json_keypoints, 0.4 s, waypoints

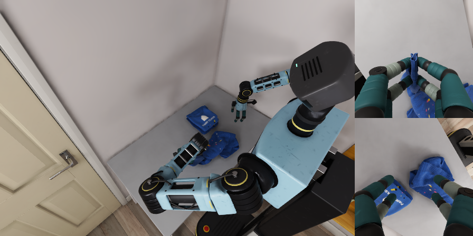R 378 -347 212, 0 0 -100, -76 65 0, 66, tips 19 -41 131, 19 41 131, -19 41 131, -19 -41 131. L 400 121 221, 33 12 -94, 87 -42 25, 1, tips 19 9 130, 19 -8 129, -19 -8 129, -19 9 130. Base. Camera 52 480 1146, 47 -44 -76, -70 -72 -2
{"right": {"points": [377.6, -347.3, 331.6, 410.3, -375.0, 211.6, 345.4, -319.2, 211.5], "thumb": [18.8, -40.9, 131.4], "index": [18.6, 40.9, 130.7], "middle": [-18.6, 40.8, 131.3], "ring": [-18.6, -40.9, 130.9]}, "left": {"points": [361.2, 106.5, 333.8, 409.5, 116.8, 223.9, 391.2, 125.5, 218.7], "thumb": [19.2, 9.2, 129.5], "index": [18.6, -7.8, 128.9], "middle": [-18.6, -7.8, 128.9], "ring": [-18.6, 9.2, 130.1]}, "base": [0.0, 0.0, 0.000]}

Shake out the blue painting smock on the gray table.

{"right": {"points": [377.6, -348.0, 331.3, 410.6, -375.8, 211.3, 345.3, -319.8, 211.3], "thumb": [18.8, -41.3, 131.2], "index": [18.6, 42.1, 130.6], "middle": [-18.6, 40.4, 131.2], "ring": [-18.6, -41.0, 130.9]}, "left": {"points": [361.0, 74.3, 404.3, 426.5, 83.3, 303.7, 412.1, 95.6, 297.3], "thumb": [18.6, -8.8, 119.6], "index": [18.6, 18.6, 112.3], "middle": [-18.6, 18.4, 112.9], "ring": [-18.6, -19.2, 111.8]}, "base": [0.6, 0.5, 0.000]}
